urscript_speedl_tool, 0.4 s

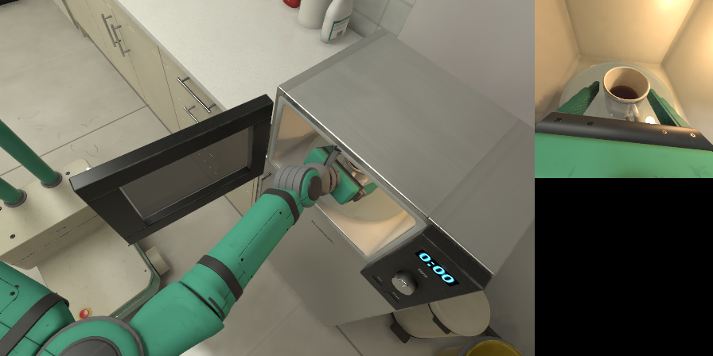R 288 607 400, 70 50 51, 59 0 -81, 112. Camera 1556, 7 86 50, 100 -9 0

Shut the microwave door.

speedl(in_tool([-0.072, 0.007, -0.157, -0.01, 0.00, 0.01]), a=5)
rq_move(31)
